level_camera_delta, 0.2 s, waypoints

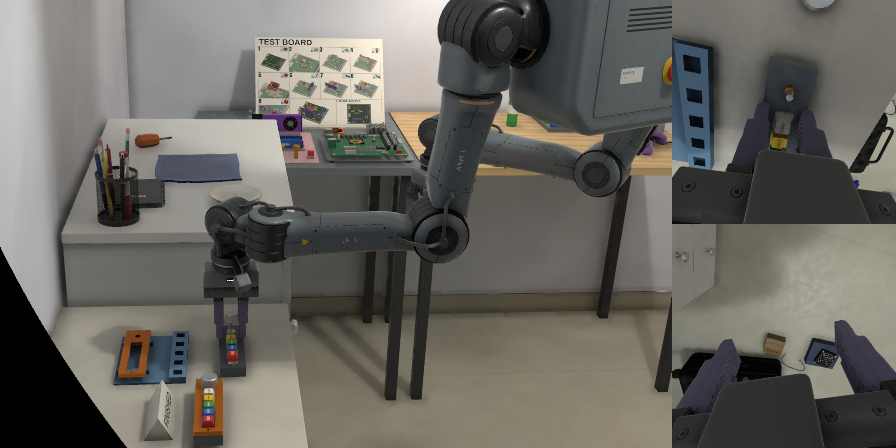R 243 768 1941, 0 100 0, 85 0 52, 94. L -157 801 1464, 0 100 0, 99 0 14, 30. Base. Camera 1641, 1 37 93, 100 -4 0

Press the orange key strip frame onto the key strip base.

R500500500 L490479497500500500528 B500500500
